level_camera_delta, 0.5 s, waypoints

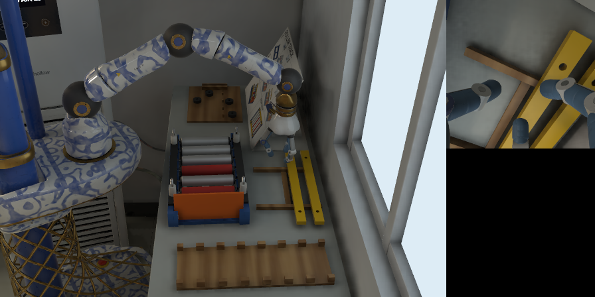R 184 997 1415, -2 100 1, 100 2 -6, 45, tips 0 -30 146, 26 15 146, -27 15 147. Base. Camera 1071, 0 57 82, 100 0 0

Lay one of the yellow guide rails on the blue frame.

R541515495500493498500t500500500i500500500m500500500 B500500500
